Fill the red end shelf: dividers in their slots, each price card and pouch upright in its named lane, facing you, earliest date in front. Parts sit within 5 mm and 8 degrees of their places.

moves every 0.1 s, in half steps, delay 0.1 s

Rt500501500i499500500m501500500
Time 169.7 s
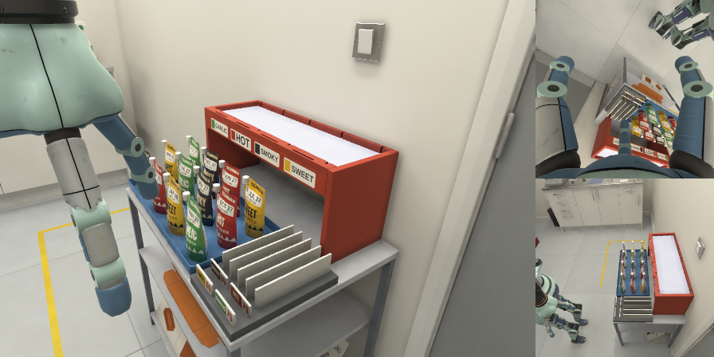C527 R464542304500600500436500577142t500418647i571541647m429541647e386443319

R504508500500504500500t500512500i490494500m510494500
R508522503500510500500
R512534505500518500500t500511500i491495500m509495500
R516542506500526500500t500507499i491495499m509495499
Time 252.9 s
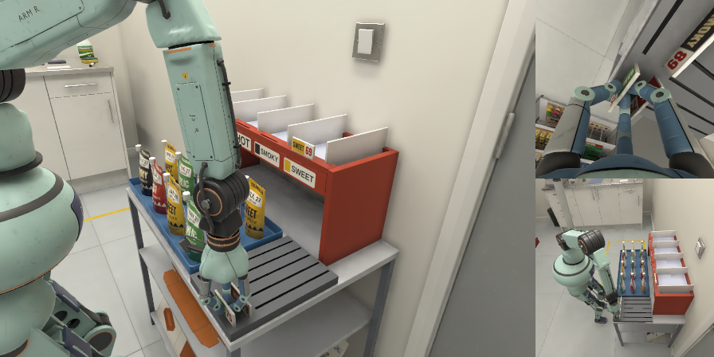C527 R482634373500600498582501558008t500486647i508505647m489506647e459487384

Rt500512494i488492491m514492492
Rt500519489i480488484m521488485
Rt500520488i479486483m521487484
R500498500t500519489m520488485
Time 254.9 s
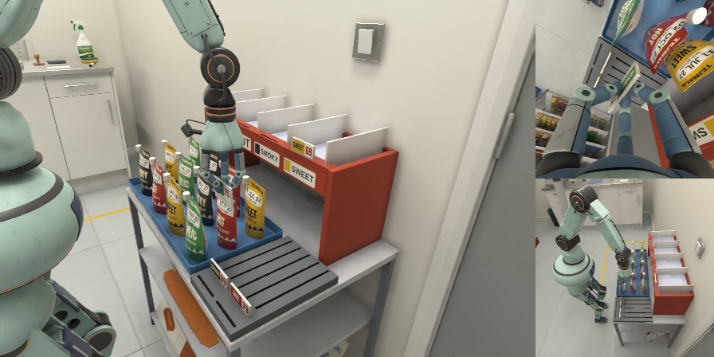C527 R478587417501600495582502557001t500489646i504504645m494504645e431453411

R489444591
R491446594500500500500
R491452594500500500500
R490456598
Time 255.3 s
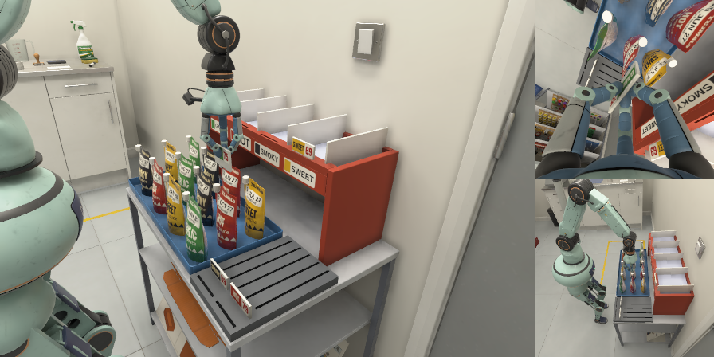C527 R475574438501600494582502557001t500489646i504504645m494504645e421448418

R490460600500500500500
R490466600498500500500
R488472601
R488474605500500500500
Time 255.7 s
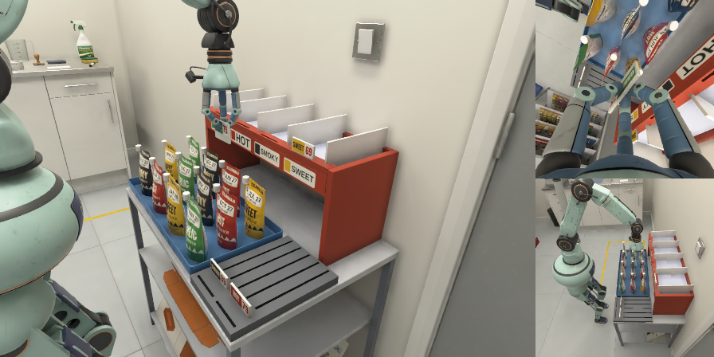C527 R473566459502600492582503557001t500489646i504504645m494504645e417447425

R488478605
R488484603500500500500
R487488607
R488492605498502498500
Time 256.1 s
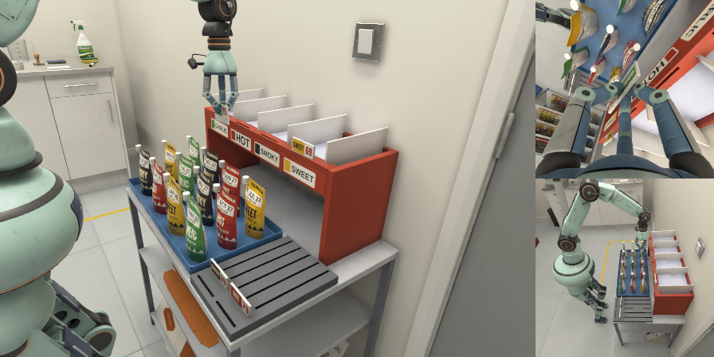C527 R470562483502600491582503557001t500489646i504504645m494504645e416451435

R488496605
R486498605
R486502605
R488506599
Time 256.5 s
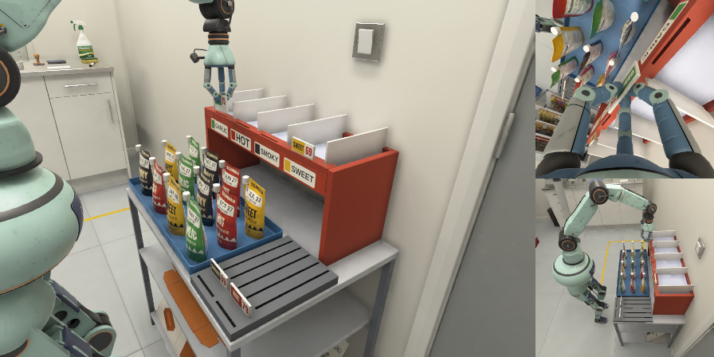C527 R466561506503599490583504556001t500489646i504504645m494504645e417460448

R490508585500500500500
R492510565
R494514538
R497516514
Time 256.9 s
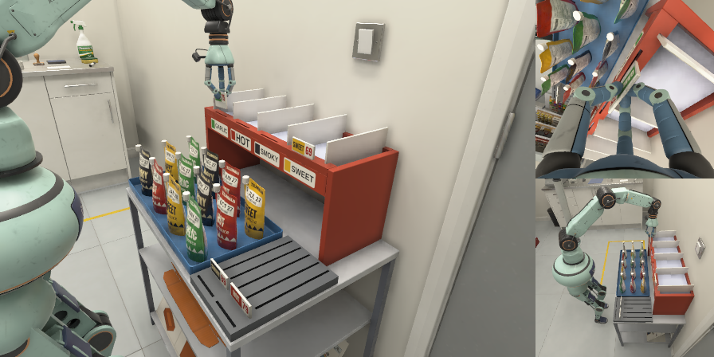C527 R464563523503599489583504556001t500489646i504504645m494504645e418472459

R500512502
hold
hold
hold
hold
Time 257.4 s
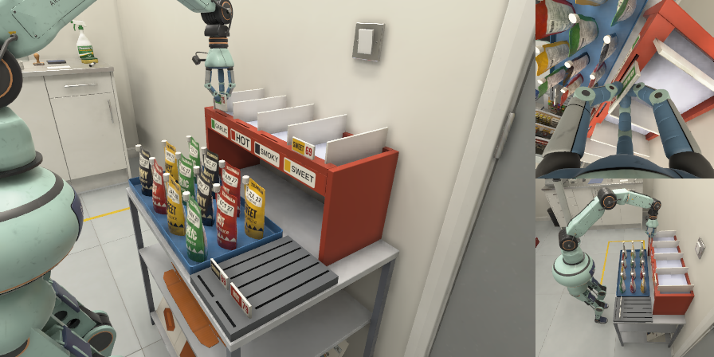C527 R464565524503599490583504556001t500489646i504504645m494504645e419474461

R500510502499498492500
R500518504495496485500
R500518504495498487500
R500514504
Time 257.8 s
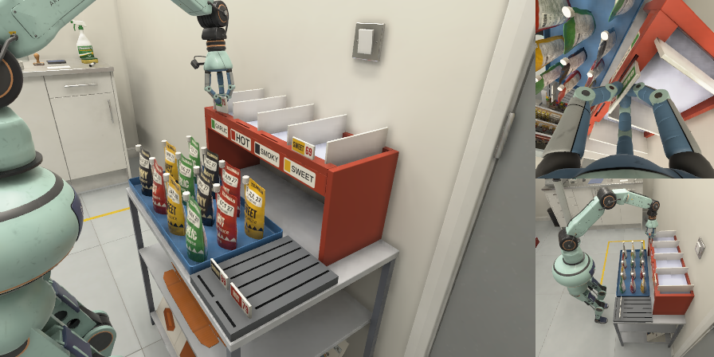C527 R464567525509599488582499558001t500489646i504504645m494504645e417474462

R498510502498500498500
R498510504
R498510502502500502500
R500516498506500505500
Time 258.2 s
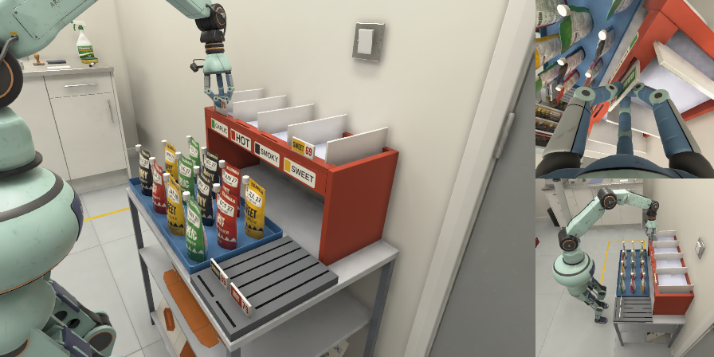C527 R464569525511599487582498558000t500489646i504505645m493504645e417475463

R505526494509500507500
R507532493511500509500
R505526494
R502512498504500502500
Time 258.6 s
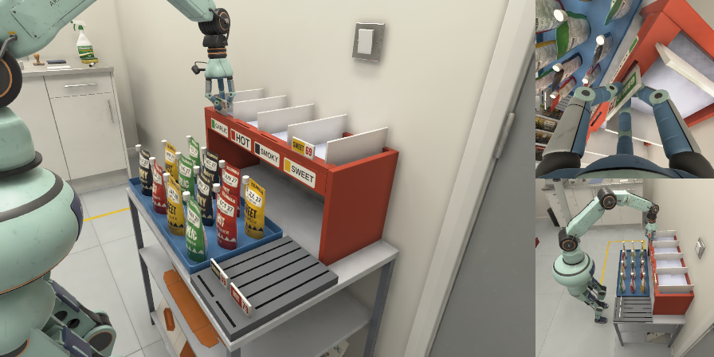C527 R464572525506600494582499557000t500490645i504505645m494505645e418474461

hold
hold
Rt500509495i490493493m511493493
Rt500500501i499500500m501500500
Rt500498500i502501500m498501500
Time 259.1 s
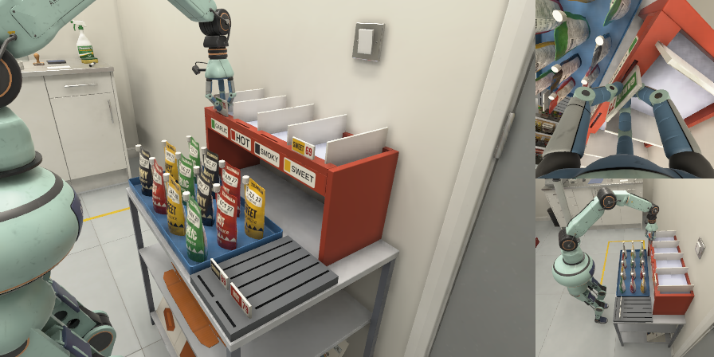C527 R464572524505600495582498557001t500490645i504505645m493505645e419473461

Rt500496500i503502500m497502500
Rt500494499i508503500m495503500
Rt500493500i508503501m494503501
Rt500496500i508502501
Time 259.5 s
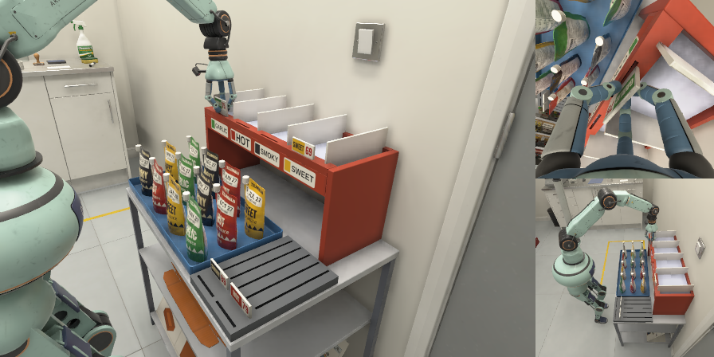C527 R464573524505600495582499557008t500485646i507507645m490507645e419474461

Rt500499501i505501501m496501501
R500490500
R500474500
R501456494
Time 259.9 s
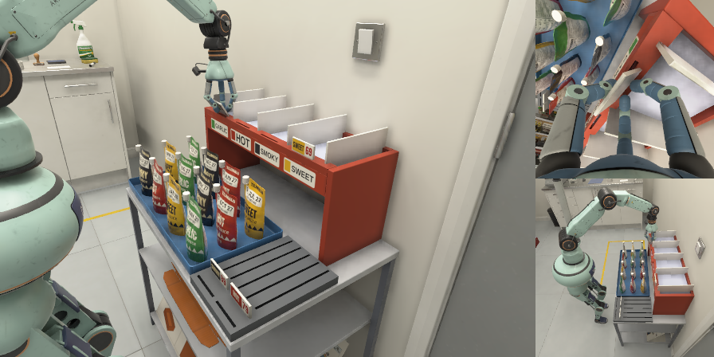C527 R464573524505600495582499557019t500481647i515509646m485509646e419473461

R502444480i501500500
R508446457
R513460429
R515480409
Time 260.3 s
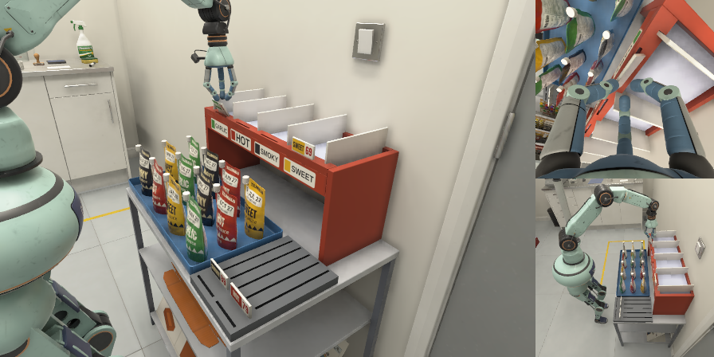C527 R465562520505600495582498558020t500481647i516509646m485509646e417466455

R516498401500500502500
R518510401
R518518401500500502500
R514522401
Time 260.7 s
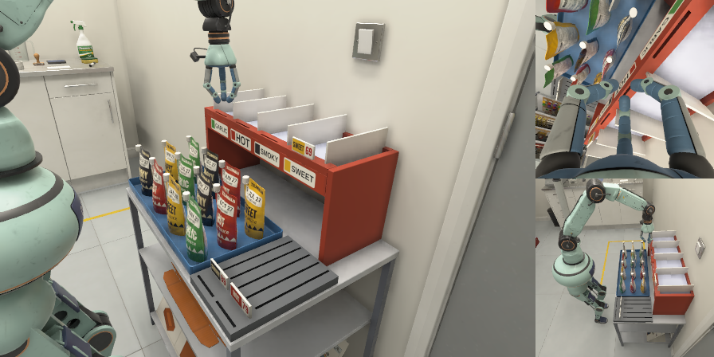C527 R469560499505600496582499558020t500481647i516509646m485509646e417456443

R512528401
R512532403500500500500
R514534403502500502500
R511536405
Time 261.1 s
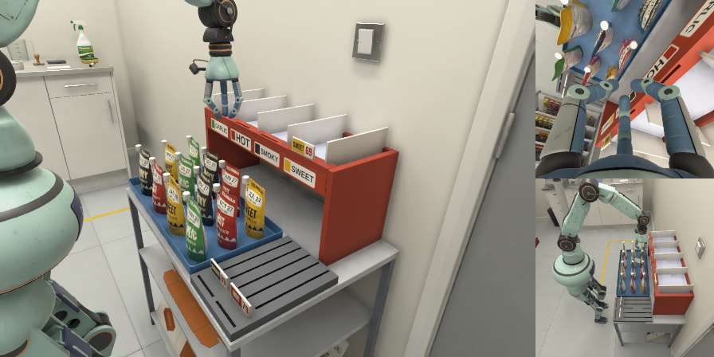C527 R472566477504600497582499558020t500481647i516509646m485509646e417451433

R509538406
R509542408
R507544408500502502500
R505546406
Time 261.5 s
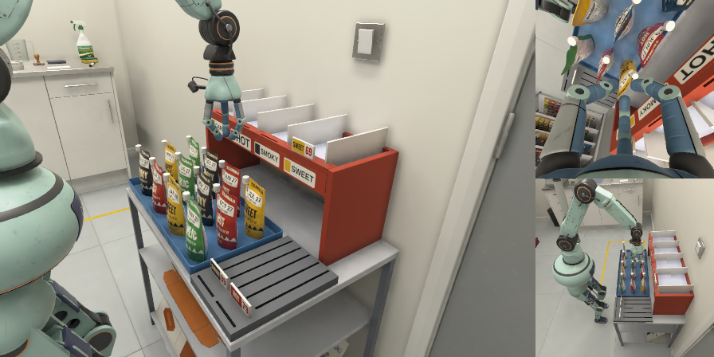C527 R475575456503600498582499558020t500481647i516509646m485509646e421450426

R505548408502500500500
R505552410
R503554412500500502500
R502556414
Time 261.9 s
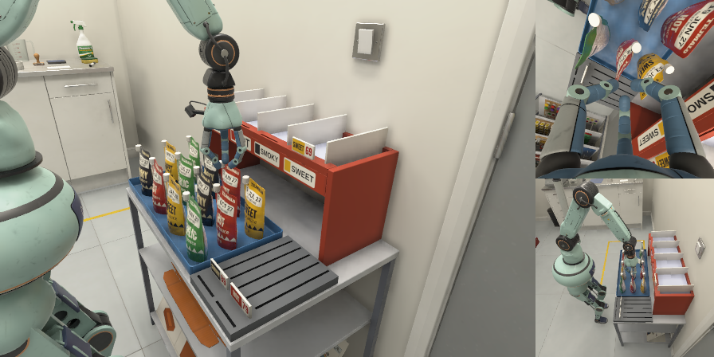C527 R476585435502600499582499557020t500481647i516509646m485509646e427452419

R502558416500500500500
R500560418500500500500
R500564422
R500572424500500500500
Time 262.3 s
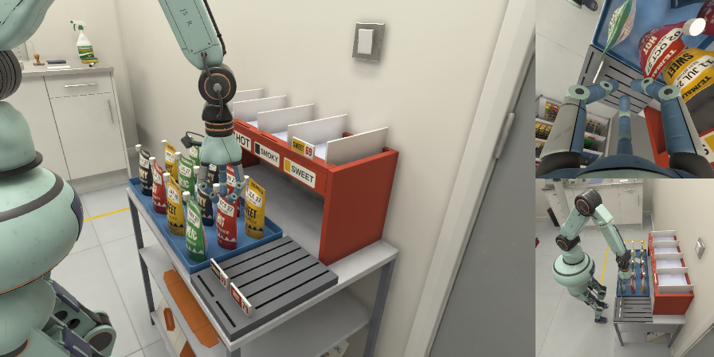C527 R476598416501600500582500557020t500482647i516509646m485509646e437458412

R499576430
R498580441498500500500
R498582456496500500500
R499572474496500500500
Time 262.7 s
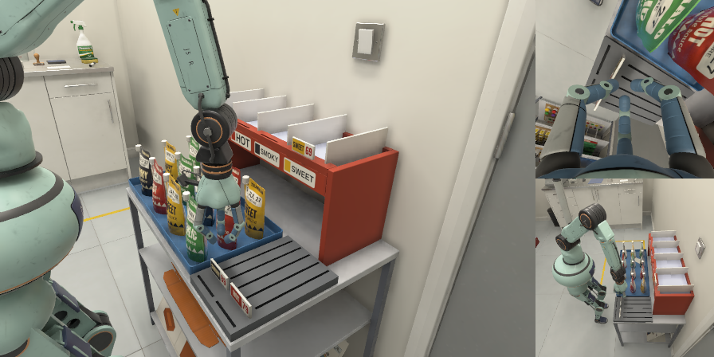C527 R476615401500600500582500557020t500482647i516509646m485509646e449469404

R499552490496500500500
R500530498
R500512500
hold
